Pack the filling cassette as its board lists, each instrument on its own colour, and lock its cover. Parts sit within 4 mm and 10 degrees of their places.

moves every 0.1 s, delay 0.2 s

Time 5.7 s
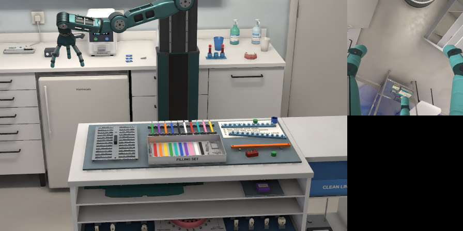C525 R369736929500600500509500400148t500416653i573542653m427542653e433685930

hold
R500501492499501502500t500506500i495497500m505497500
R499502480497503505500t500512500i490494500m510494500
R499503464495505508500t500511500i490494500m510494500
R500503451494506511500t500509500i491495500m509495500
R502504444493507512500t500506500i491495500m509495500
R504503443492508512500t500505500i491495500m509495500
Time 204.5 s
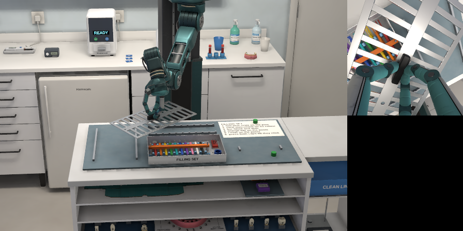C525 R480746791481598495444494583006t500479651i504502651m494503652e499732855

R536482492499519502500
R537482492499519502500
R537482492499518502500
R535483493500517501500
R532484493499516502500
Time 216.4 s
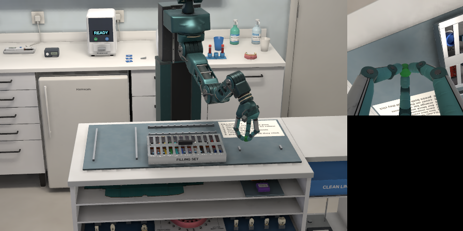C525 R573766776500600499431501572014t500485651i514508652m486508652e547744842

R442500501
R442500501t500527482i463480467m538479467
R443500500i463480467m538479467
R442500500i463480467m538479467
R442500501i463480467m538479467
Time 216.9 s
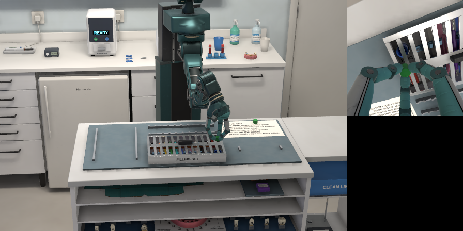C525 R543766777500600500431501572014t500485651i514508652m486508652e530750840

R442500501i463480468m538479467
R443500501i463480468m538479467
R443500501i463480468m538479467
R443500500i463480468m538479467
R442499500i462480468m538479467
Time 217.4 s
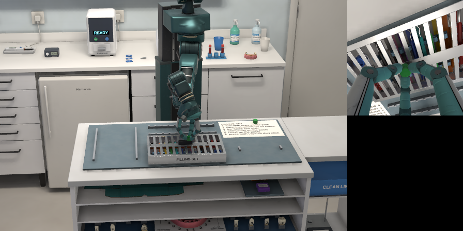C525 R514766777500600500431500572014t500485651i513508652m486508652e512750841

R443499501i462480468m538479467
R445501501i462480468m538480467
R449502501i462481468m538480467
R462504500i462481468m538480467
R477506500i462481468m538480467
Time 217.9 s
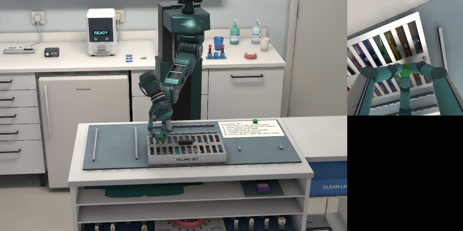C525 R485766778500600500431500572014t500485651i513508652m486508652e495744843

R490504500t500527483i462481468m538480467
Ri462481468m538480467
Ri462481468m538480467
Rt500526483i467481470m532481471
Rt500520486i471483474m527484475
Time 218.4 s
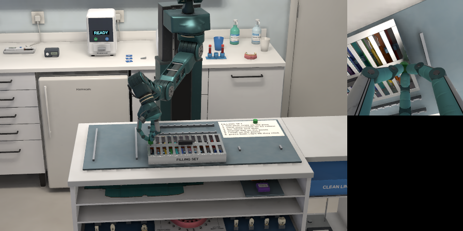C525 R476768778500600500431500572007t500487650i510506651m491505650e488741845

R501502502497500501500t500516489i476486479m525486478
R500502503494500501500t500513492i480488484m521488483
R500502504492500502500t500490505i503502505m498501504
R500502504491500502500i507504505
R501503503490500501500m499501503
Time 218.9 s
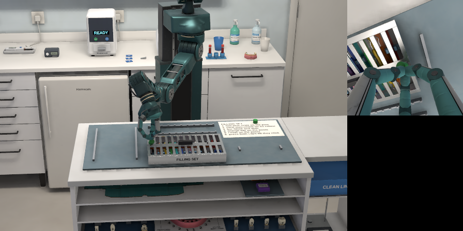C525 R476768779499600494431504572000t500493647i505503648m494503649e488744846

R501502503492500501500m503498501
R500502502495500501500t500500501i499499499m503498499
Rt500513494i482490489m516491489
Rt500503500i497498500m502499500
Rt500503501i498499502
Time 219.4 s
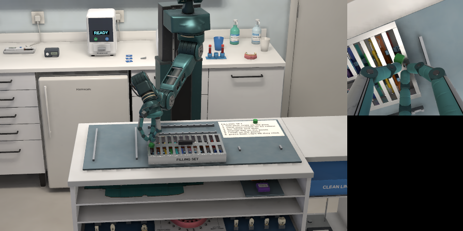C525 R476769780496598481431511571006t500484652i510506652m495503652e489755850

hold
Rt500504501i495497500
R500498500t500498500i503502499m493504500
R500492500500500501500t500492499i508505498m489507499
R501487499500501502500t500486499i513508498m485509499
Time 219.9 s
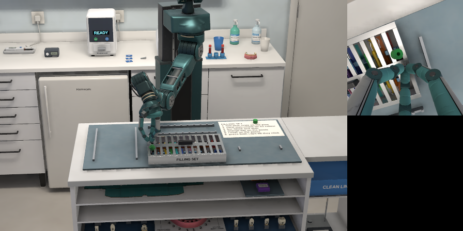C525 R476769780496598481431511571001t500489653i508505654m494503653e489755850

R502488497502504506500t500488500i511507500m488507500
R503494495503506511500
R504499493504507514500
R503501493504508516500
R503501493503509517500
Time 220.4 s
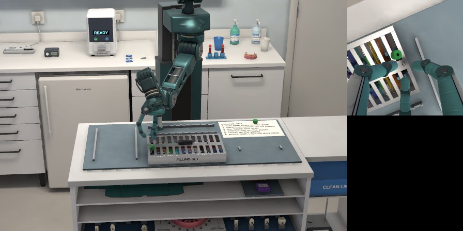C525 R476765779485598484434502575033t500475652i521512652m479512652e492752847

R503501493503509517500
R503502492503509518500
R503502492502508518500
R504502492501508518500
R503502493501508517500
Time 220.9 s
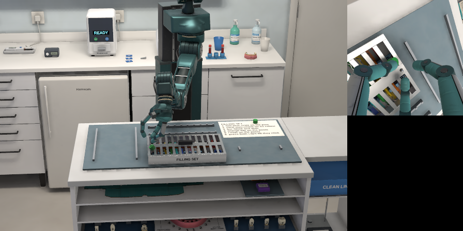C525 R477765775455589495450479584034t500475653i522512652m478513653e504751843

R503502493501507517500
R502501494500506516500
R502501496500504512500
R501500497500502508500
hold
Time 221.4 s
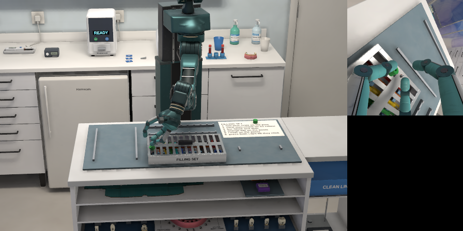C525 R477766772431573504469465588034t500475653i522512652m478513653e515752841

R500500500
hold
hold
R501505500500501500500
R501511500
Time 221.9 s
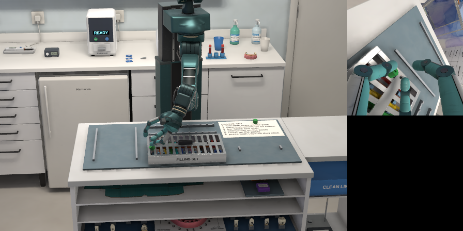C525 R477765771428569505471464589034t500475653i522512652m478513653e518752841

R500514500
R500513500
R500510500
R500507500500500499500
hold
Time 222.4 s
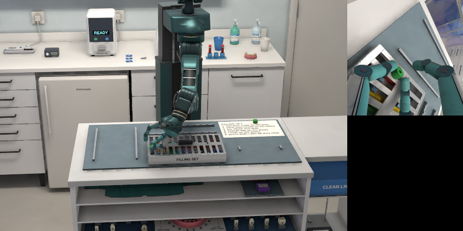C525 R477771771428569506472464589034t500475653i522512652m478513653e518754842

R500501500
hold
hold
Rt500508500m508496500
Rm509495501
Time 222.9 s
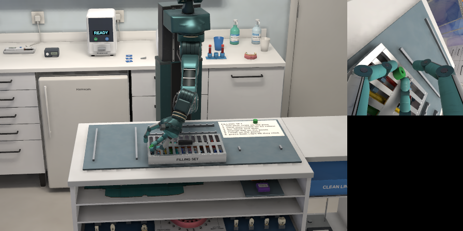C525 R477772771429570506472464589033t500475653i522512652m479512652e518755843

Rt500506500m509495501
Rt500504499m506496499
Rt500505499m507496497
Rt500507498m506497495
Rt500509497m503498496
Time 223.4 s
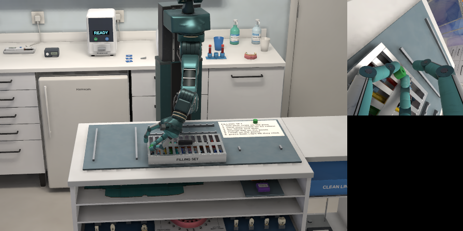C525 R478772771429570506472464589026t500480653i522512652m484509655e518755843

Rt500510496m502499496
Rt500510495m504498496
hold
hold
hold
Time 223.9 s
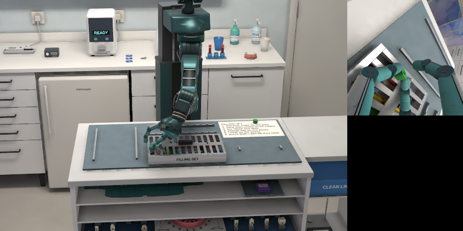C525 R477772771429570506472464589025t500485652i522512652m481511652e518755843

R500495500
R499491501499500499500
R493486503498502495500
R485486506496504491500
R477490508495505486500
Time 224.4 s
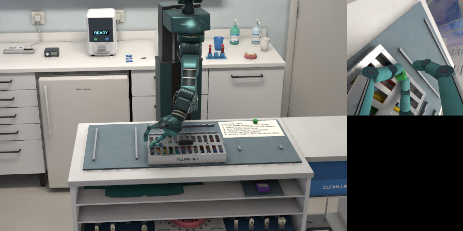C525 R477770771429571505471465589025t500486651i522512652m480512652e517754842

R473497510495506483500
R471499511495507482500
R471500511495507482500
R470503513495507482500
R467508515496507482500
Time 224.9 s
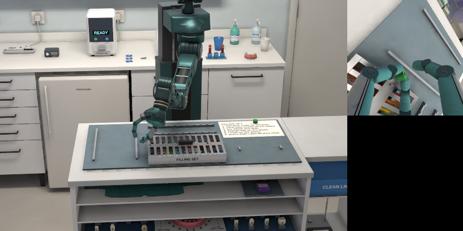C525 R466767776451587504474481595025t500486651i522512652m480512652e505751843

R464513517497507483500
R463515518497507484500
R463516519497507484500
R463517519498507484500
R465516518499506486500
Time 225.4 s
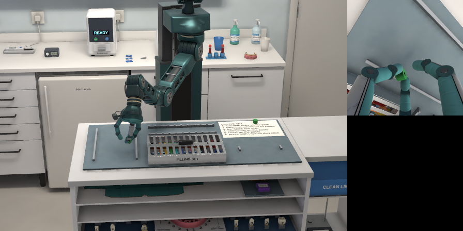C525 R449773785479598502482494598025t500486651i522512652m480512652e487750849

R470513515499505488500
R479509511499504491500
R486506507499503494500
R494503503
hold
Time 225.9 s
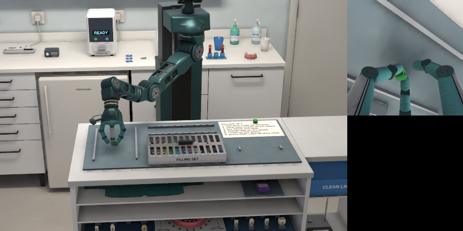C525 R435780792501600501491499600025t500486651i522512652m480512652e472747857

hold
hold
R500504500
R500507500
R500508500
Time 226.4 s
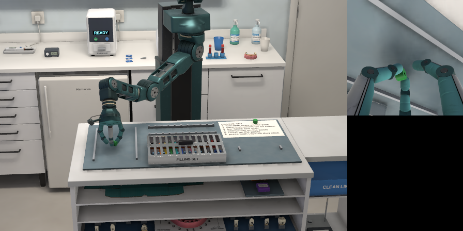C525 R434780793502600500492500600025t500486651i522512652m480512652e471746858

R500506500
hold
hold
hold
Rt500485500i502501500m497502500
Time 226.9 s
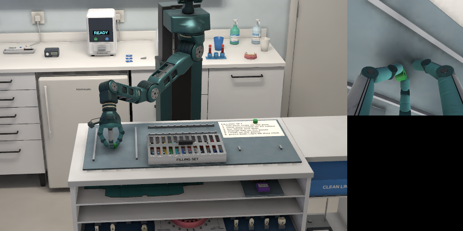C525 R434783793502600500492500600025t500486651i522512652m480512652e471748858

Rt500488497m495503500
Rt500489496m494503500
Rt500495500m498501500
Rt500499503m501499500
Rt500501504
